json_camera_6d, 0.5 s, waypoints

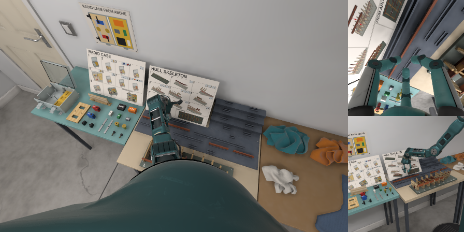R -55 2 948, 1 51 86, -33 82 -48, 26, tips 0 -21 153, 19 11 153, -18 11 153. Base. Camera 1716, 0 -53 -85
{"arm": {"position": [-0.055, 0.002, 0.948], "rotation": [0.945, 0.277, -0.173, -0.326, 0.817, -0.476], "gripper": 0.026, "thumb": [0.000, -0.021, 0.153], "index": [0.019, 0.011, 0.153], "middle": [-0.018, 0.011, 0.153]}, "base": [0.000, 0.000, 0.000]}

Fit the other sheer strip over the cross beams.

{"arm": {"position": [-0.055, 0.034, 1.001], "rotation": [0.945, 0.281, -0.166, -0.327, 0.815, -0.478], "gripper": 0.026, "thumb": [0.000, -0.021, 0.153], "index": [0.019, 0.011, 0.153], "middle": [-0.019, 0.010, 0.153]}, "base": [0.000, 0.000, 0.000]}
